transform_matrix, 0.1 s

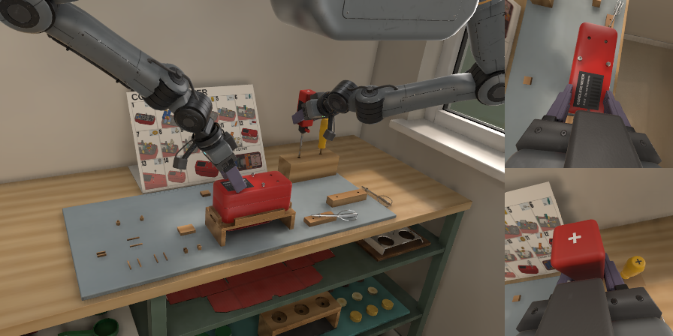R 452 -205 215, 82 3 -57, 3 -100 0, 46. L 228 120 164, 2 -50 -87, -100 -5 0, 60. Base. Camera -599 491 642, 80 -41 -44, -42 -91 7
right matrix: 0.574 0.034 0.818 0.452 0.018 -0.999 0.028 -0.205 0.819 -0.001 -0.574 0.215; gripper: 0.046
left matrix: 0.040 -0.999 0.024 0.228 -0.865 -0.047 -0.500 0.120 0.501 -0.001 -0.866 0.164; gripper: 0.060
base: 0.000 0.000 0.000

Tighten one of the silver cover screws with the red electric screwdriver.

right matrix: 0.573 0.051 0.818 0.440 0.028 -0.999 0.042 -0.191 0.819 -0.001 -0.574 0.270; gripper: 0.036
left matrix: 0.040 -0.999 0.024 0.228 -0.866 -0.047 -0.499 0.120 0.499 -0.001 -0.866 0.163
